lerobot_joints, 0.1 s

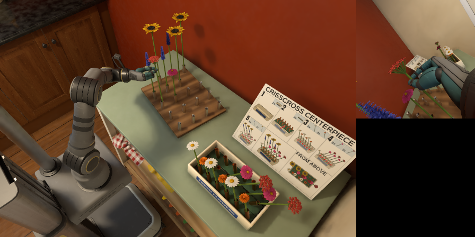R joints -17 26 29 109 79 -101 33, 516 124 266, 98 -18 -3, -18 -97 13, 0, tips 12 32 104, 14 47 105, 6 37 58. Torso joints 540. Base. Camera 51 -544 1017, 39 43 -81, 74 -68 -1
{"j1.pos": -16.9, "j2.pos": 26.1, "j3.pos": 28.8, "j4.pos": 108.5, "j5.pos": 78.7, "j6.pos": -100.6, "j7.pos": 33.5, "grip.pos": 0, "thumb_x.pos": 12.4, "thumb_y.pos": 31.7, "thumb_z.pos": 104.2, "index_x.pos": 13.7, "index_y.pos": 47.1, "index_z.pos": 104.9, "middle_x.pos": 5.6, "middle_y.pos": 37.0, "middle_z.pos": 57.6, "t1.pos": 540.3, "forward.pos": 0.0, "left.pos": 0.0, "turn_left.pos": 0.0}

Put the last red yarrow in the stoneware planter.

{"j1.pos": -16.6, "j2.pos": 23.2, "j3.pos": 29.4, "j4.pos": 105.6, "j5.pos": 81.1, "j6.pos": -100.4, "j7.pos": 28.7, "grip.pos": 0, "thumb_x.pos": 12.8, "thumb_y.pos": 34.6, "thumb_z.pos": 103.0, "index_x.pos": 14.2, "index_y.pos": 43.8, "index_z.pos": 103.8, "middle_x.pos": 5.5, "middle_y.pos": 37.0, "middle_z.pos": 57.4, "t1.pos": 540.2, "forward.pos": 0.0, "left.pos": 0.0, "turn_left.pos": 0.0}
